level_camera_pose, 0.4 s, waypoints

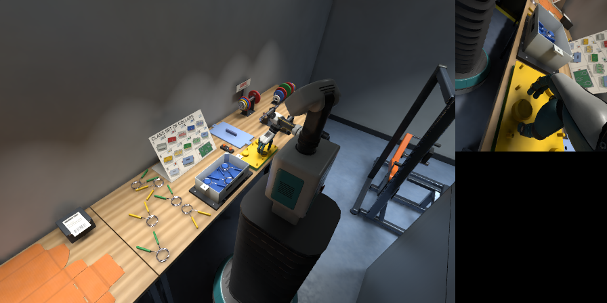R 305 1034 1219, -3 100 -3, -80 -4 -60, 57, tips 15 11 125, 24 82 125, 6 83 125, -10 41 66, -21 39 59. Base. Camera 1099, 4 65 76, 100 -5 0
R576759555497600497420496440057t500500500i500500500m500500500r500500500l500500500 B500500500

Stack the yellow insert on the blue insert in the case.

R576763555497600498420497440057l501500499
